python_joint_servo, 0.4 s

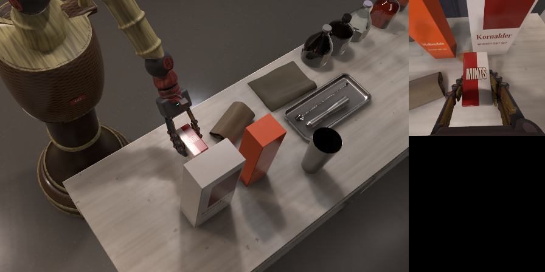R joints -22 -3 62 84 92 -14 106, 651 179 84, 62 -1 -79, -1 -100 0, 54. Torso joints 446. Camera 1143 -249 1255, -36 36 -86, 60 80 8
arm.servo_j([-0.380, -0.058, 1.086, 1.473, 1.608, -0.240, 1.846])
arm.gripper.move(0.054)
torso.move(0.446)

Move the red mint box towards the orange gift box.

arm.servo_j([-0.451, -0.016, 1.139, 1.402, 1.607, -0.262, 1.909])
arm.gripper.move(0.049)
